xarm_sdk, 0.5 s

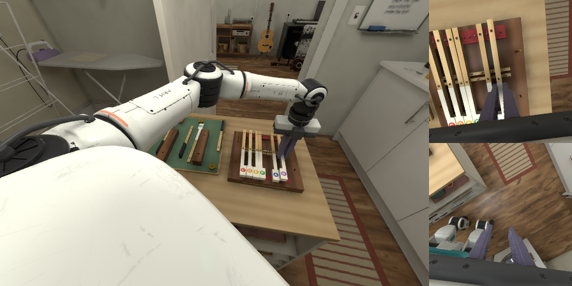R 310 -290 1075, 0 0 -100, -1 -100 0, 40. L 595 190 885, 0 0 -100, 61 -79 0, 11. Base. Head 48 44. Camera 125 61 1348, 48 53 -70, 75 -67 0
right.set_servo_cartesian([310.2, -290.1, 1074.9, -179.7, -0.1, -0.3])
right.set_gripper_position(264)
left.set_servo_cartesian([594.5, 190.0, 884.5, -179.9, 0.1, 37.8])
left.set_gripper_position(72)
base.move(0.0, 0.0, 0.0)
head.move(48.2, 44.2)

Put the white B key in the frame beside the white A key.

right.set_servo_cartesian([310.4, -290.1, 1074.9, -179.7, -0.1, -0.3])
left.set_servo_cartesian([594.3, 189.8, 873.4, -179.9, 0.0, 37.8])
left.set_gripper_position(0)
base.move(-0.1, 0.0, 0.0)
